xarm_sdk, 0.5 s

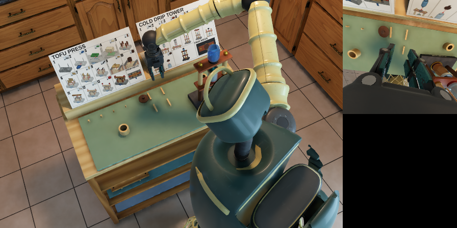R 739 -260 222, -2 0 -100, -49 -87 1, 35. Base. Camera -193 465 1627, 42 -36 -83, -71 -70 -6
arm.set_servo_cartesian([739.4, -260.2, 222.2, 179.7, 1.0, -29.1])
arm.set_gripper_position(268)
base.move(0.0, 0.0, 0.0)

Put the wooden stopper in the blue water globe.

arm.set_servo_cartesian([792.8, -210.7, 134.9, 180.0, 0.7, -22.5])
arm.set_gripper_position(267)
base.move(0.0, 0.2, 0.0)
